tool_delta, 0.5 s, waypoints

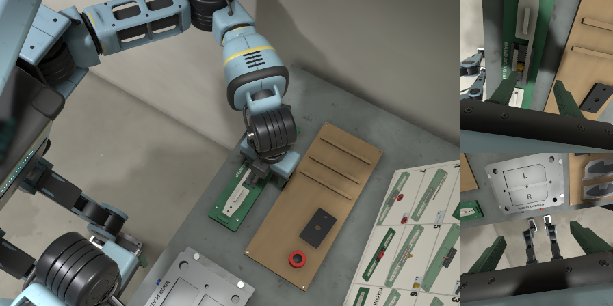R -196 786 107, 0 100 0, -49 0 -87, 110. L 51 993 393, -1 100 0, 83 0 -56, 62. Base. Camera 1044, -3 91 41, 100 3 0

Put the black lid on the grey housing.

R501500500500500500500 L469640508499500506500
